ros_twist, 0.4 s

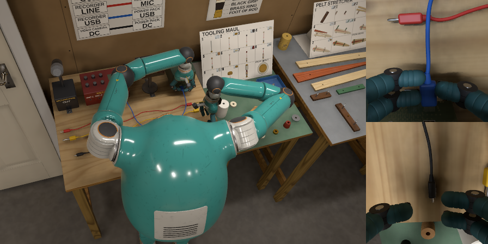R 285 -193 63, -1 0 -100, 98 20 -1, 28, tips 0 -23 130, 12 22 130, -12 22 131. L 480 -107 39, -1 -2 -100, -9 100 -1, 10, tips 0 16 129, 12 -10 130, -12 -12 130. Base. Camera -567 133 1300, 56 -14 -82, -13 -99 8

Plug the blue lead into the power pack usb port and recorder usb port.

right_twist: {linear: {x: 0.000, y: 0.000, z: 0.000}, angular: {x: 0.00, y: 0.00, z: 0.00}}
right_gripper: {position: 0.028}
right_thumb: {thumb_x: 0.000, thumb_y: 0.000, thumb_z: 0.000}
right_index: {index_x: 0.000, index_y: 0.000, index_z: 0.000}
right_middle: {middle_x: 0.000, middle_y: 0.000, middle_z: 0.000}
left_twist: {linear: {x: 0.021, y: 0.000, z: 0.000}, angular: {x: -0.03, y: 0.02, z: -0.02}}
left_gripper: {position: 0.000}
left_thumb: {thumb_x: 0.000, thumb_y: 0.000, thumb_z: 0.000}
left_index: {index_x: 0.000, index_y: 0.000, index_z: 0.000}
left_middle: {middle_x: 0.000, middle_y: 0.000, middle_z: 0.000}
cmd_vel: {linear: {x: 0.000, y: 0.000}, angular: {z: 0.000}}
